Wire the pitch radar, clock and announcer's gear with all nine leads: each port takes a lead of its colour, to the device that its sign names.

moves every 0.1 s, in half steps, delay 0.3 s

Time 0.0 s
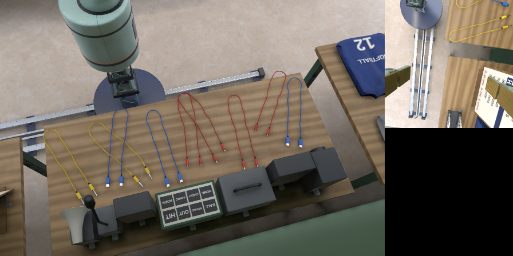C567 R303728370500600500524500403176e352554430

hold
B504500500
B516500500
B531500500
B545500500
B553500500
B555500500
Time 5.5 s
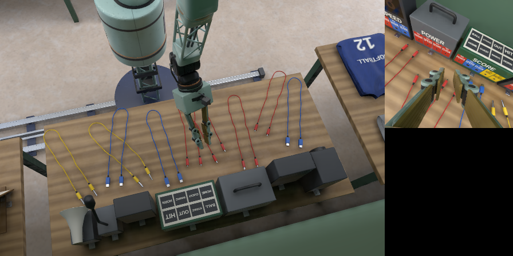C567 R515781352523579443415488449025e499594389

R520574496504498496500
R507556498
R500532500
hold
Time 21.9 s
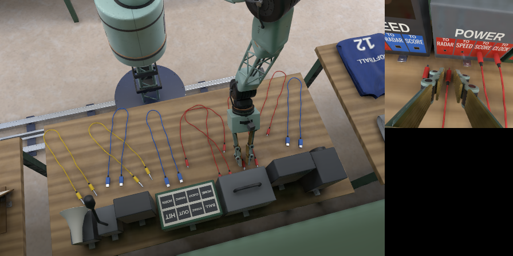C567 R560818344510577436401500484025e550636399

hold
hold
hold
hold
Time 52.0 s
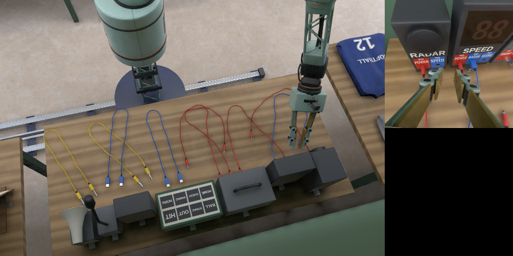C567 R618802359496575434400500507029e575631436

R541522538501524499500
R529520527500516500500
R515516514
R506510505
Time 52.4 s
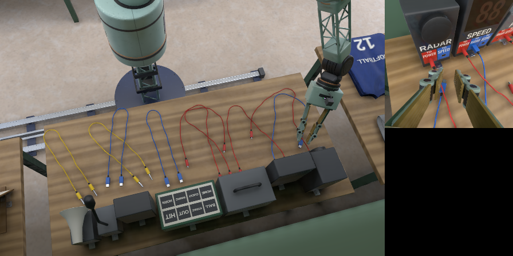C567 R628804367480577439405500531029e583640444

R500502503500500497500
R500500500
hold
R502500504
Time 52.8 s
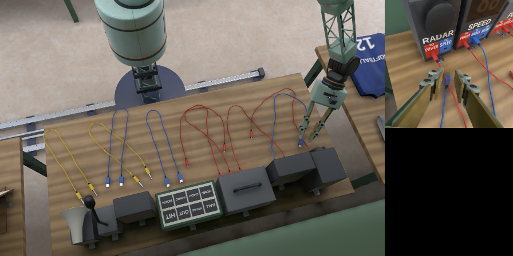C567 R631807370476576440407499536029e586647447

R506500517
R513500531
R519504545
R523506551
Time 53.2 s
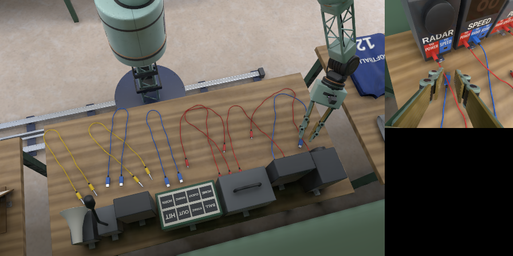C567 R631807371477577440407500536029e586647447

R524510554
R520518546
R513536531
R506546514
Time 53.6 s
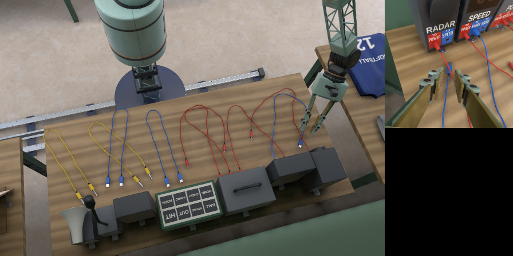C567 R635808380477577440407500536029e588647453

R500546503
R497530494
R492516479
R484504461
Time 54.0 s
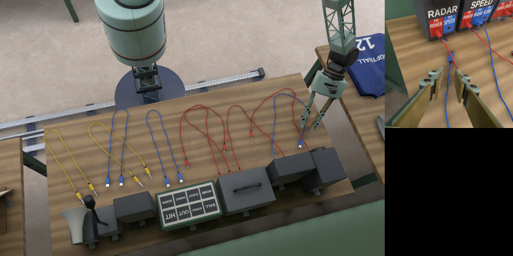C567 R637816386476576440407500536029e592654457

R479500448
R479498448
R481500453
R484500461
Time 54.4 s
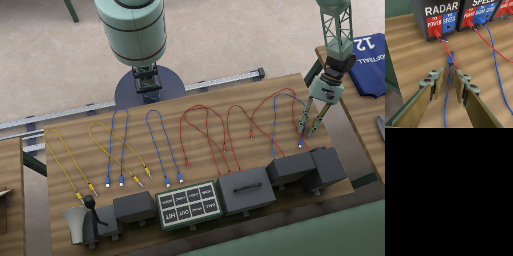C567 R635819380476576440407500536029e592657454

R488500472
R492500482
hold
hold
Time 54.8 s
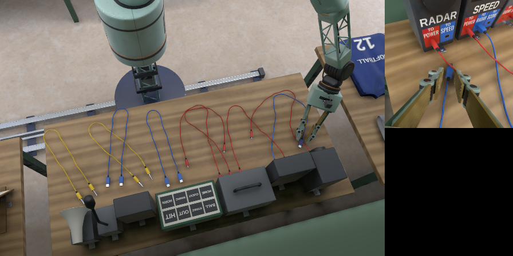C567 R631819371477577440407500536029e589656447

R501502501500500500471
hold
hold
hold
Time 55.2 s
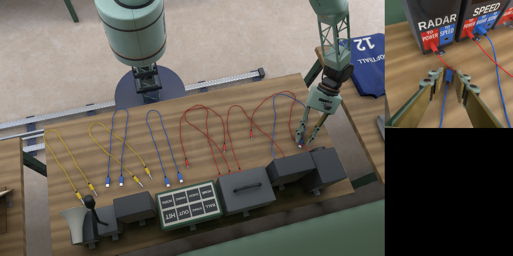C567 R631818370477577440407500536029e588656445

hold
hold
hold
hold
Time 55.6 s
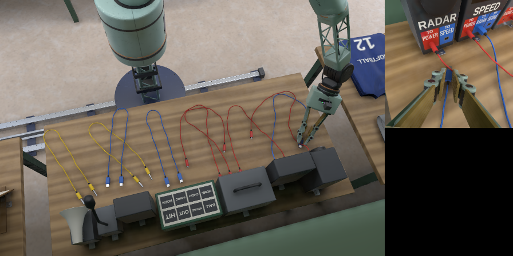C567 R631819370477577440407500536016e588656445

R502498510
R506498520
R513496533
R516498542
R516498542
R514494535
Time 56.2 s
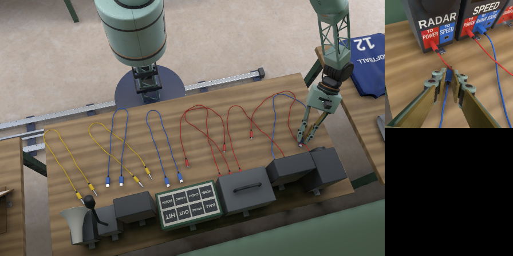C567 R631818372477577440407500536015e589656447

R506476520
R502452507500496500500
R500424500501486501500
R498410496501476501500
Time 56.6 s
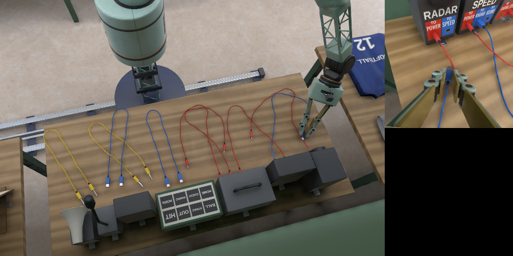C567 R635818380477577440407500536015e591656453

R488418481501470501500
R476442461501468501500
R462472444501466501500
R458492437500466500500
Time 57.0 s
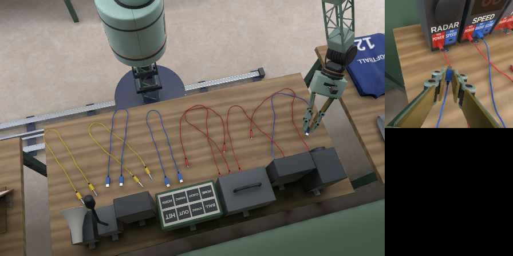C567 R635804380483576438403500526015e587641454

R458514439500466500500
R464530445500468500500
R471548460500472500500
R481562474500476500500
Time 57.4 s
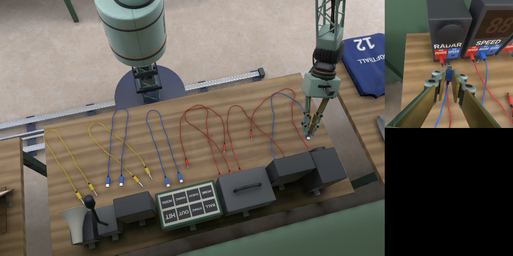C567 R628796370499577436400500502015e578627446

R488556484500482500500
R494538489
R496518496501496499500
R499506499
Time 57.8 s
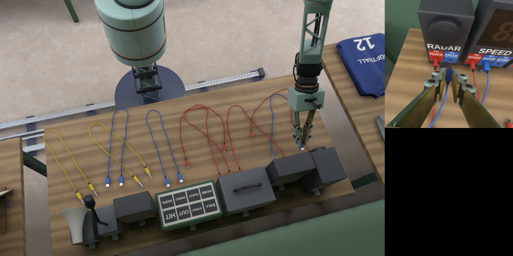C567 R622805361512577437402500481015e574630434

hold
hold
R505500483
R509500467
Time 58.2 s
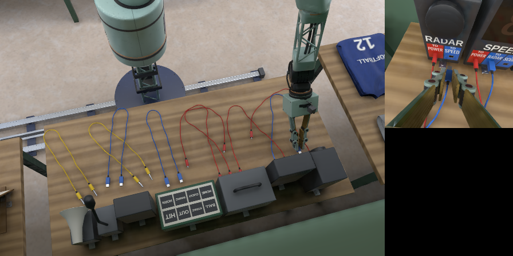C567 R621811360515577438403500476015e574634431

R508500461500500500500
R509498470
R506498479
R505500483
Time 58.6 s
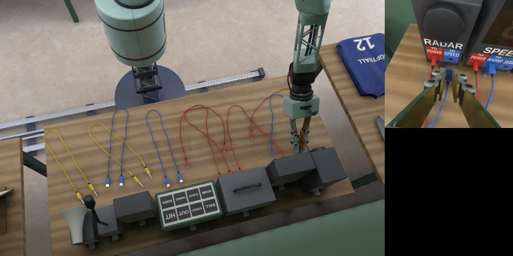C567 R621811357515577438403500477015e573635429

R504500484
R504500484
R505500483
R506500481
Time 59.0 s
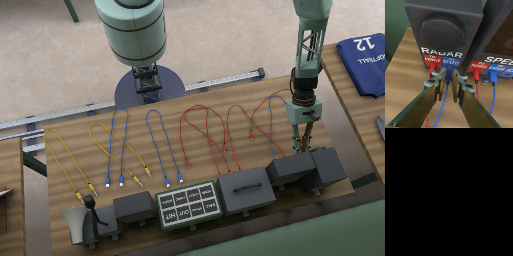C567 R623810352515577438403500476015e572636427

R508500477
R507500474
R507502474
hold
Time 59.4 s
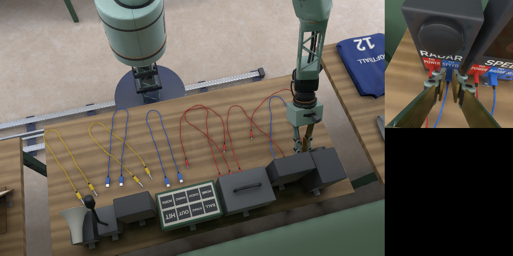C567 R623810350514578439403500477015e571636425

hold
R505500483
R504500493
R500500503
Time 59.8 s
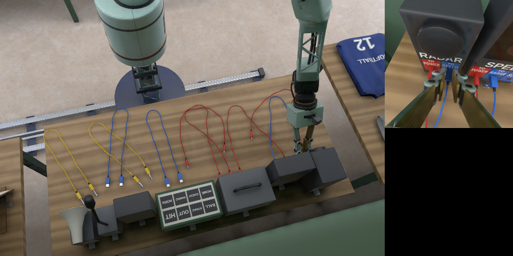C567 R624810349515578440403500476015e571636425

R499500504
hold
hold
R500498500500502500513
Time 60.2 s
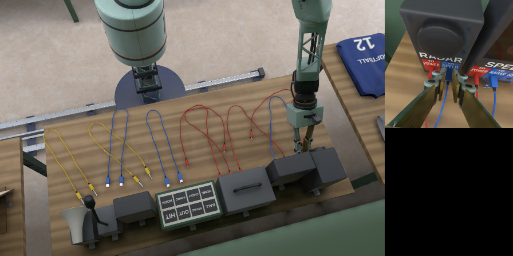C567 R623810349515577439403500476015e571636425

R499500499499500499500
hold
R500496500
R496484510
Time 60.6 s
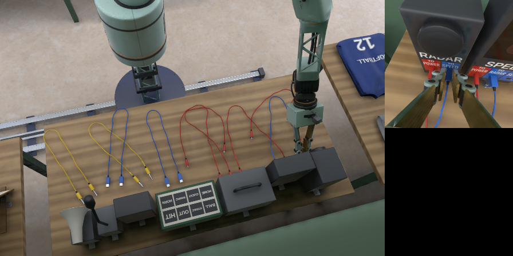C567 R624810349515577438403500477015e571637425

R488470522
R463460540500504500500
R437462554500510500500
R415476560501514501500
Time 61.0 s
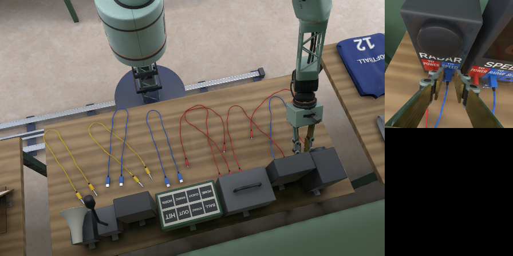C567 R623809349515577438403500476029e571635426

R402492556500516503500
R396502554500518503500
R396502554500520503500
R396502554500522503500
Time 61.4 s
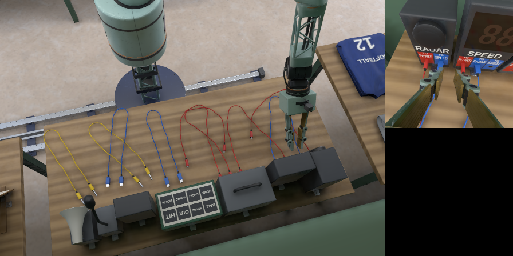C567 R612802359513577437402501481029e569625431

R397508552500520506500
R406514549500516506500
R420520543500514506500
R443526529500510503500
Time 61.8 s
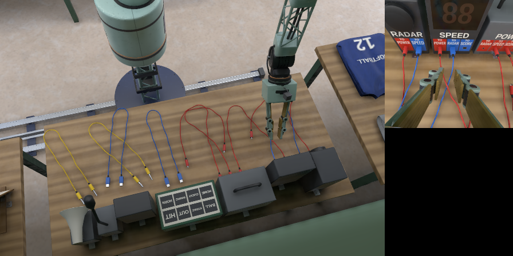C567 R591802371507576436400502493029e569621434

R467524518500506503500
R483516509
R496506502
hold
